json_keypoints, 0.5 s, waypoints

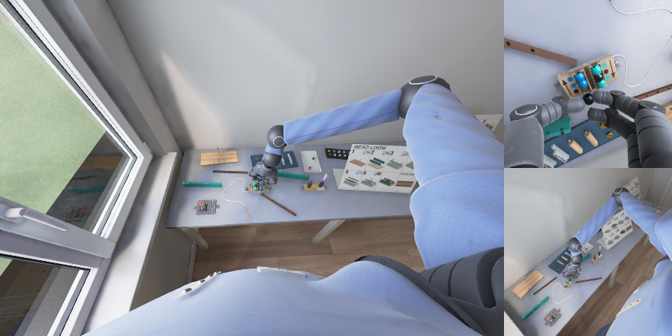R 645 -110 62, 23 10 -97, 43 88 19, 6, tips 0 -16 159, 15 15 161, -15 10 159. Camera 131 -11 845, 61 -5 -79, -9 -100 0
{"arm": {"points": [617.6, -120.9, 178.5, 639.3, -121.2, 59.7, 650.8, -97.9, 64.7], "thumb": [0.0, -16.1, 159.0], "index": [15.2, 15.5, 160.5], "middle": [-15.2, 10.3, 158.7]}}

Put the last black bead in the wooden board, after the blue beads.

{"arm": {"points": [624.3, -126.1, 156.6, 640.8, -119.9, 37.5, 649.3, -102.2, 41.3], "thumb": [0.0, -13.0, 157.1], "index": [15.2, 9.0, 157.5], "middle": [-15.2, 9.8, 158.8]}}
